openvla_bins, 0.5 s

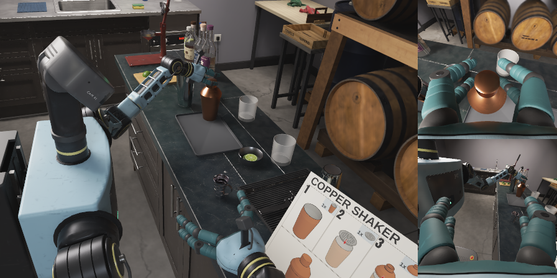R 9 148 688, -46 -46 76, 89 -30 36, 112, tips 19 -66 131, 19 66 131, -19 66 131, -19 -66 131. L 15 -260 1487, 69 8 72, 61 47 -64, 31, tips 19 24 131, 19 -24 131, -19 -27 132, -19 27 132. Base. Camera 812, 6 -83 -55

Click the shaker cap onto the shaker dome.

128 128 128 128 128 128 255 128 128 128 128 128 128 128 128 128 128 128 128 128 128 128 128 128 128 139 128 135 128 128 121 128 128 115 135 128 141 135 128 128 128
